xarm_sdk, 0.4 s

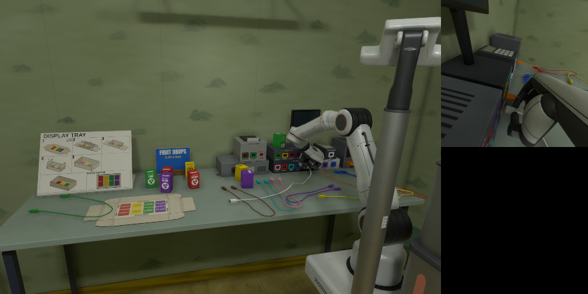R 761 -140 852, 40 -4 -91, -12 -99 -1, 2, tips 21 49 154, 25 82 157, 9 64 89, -15 61 80, -32 59 72. Base. Camera -563 670 1391, 94 -21 -27, -21 -98 1
arm.set_servo_cartesian([761.4, -140.2, 851.9, -179.6, -23.9, -7.0])
arm.set_gripper_position(13)
arm.move_thumb(21.1, 49.5, 153.9)
arm.move_index(25.5, 81.8, 157.4)
arm.move_middle(9.1, 63.9, 89.3)
arm.move_ring(-14.7, 61.2, 79.5)
arm.move_little(-31.8, 59.5, 72.0)
base.move(0.0, 0.0, 0.0)

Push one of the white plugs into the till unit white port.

arm.set_servo_cartesian([758.3, -139.4, 851.6, -179.7, -23.8, -6.7])
arm.set_gripper_position(3)
arm.move_thumb(27.3, 74.3, 140.9)
arm.move_index(31.4, 55.7, 140.3)
arm.move_middle(9.1, 63.9, 89.4)
arm.move_ring(-14.9, 61.3, 79.5)
arm.move_little(-31.1, 59.5, 72.0)
base.move(0.3, 0.0, 0.0)
